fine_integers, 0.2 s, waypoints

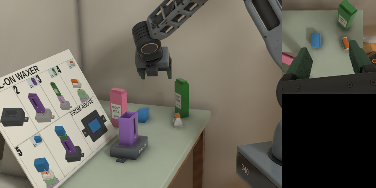R 283 -455 188, -32 -63 -70, -91 41 4, 72. Base. Camera 667 886 569, -23 -92 -31, -97 25 -3
28336,-45528,18836,13231,-20106,4994,7186,0,0,0

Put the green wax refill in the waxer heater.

27232,-46951,18806,11396,-20744,4431,7186,2,0,-1
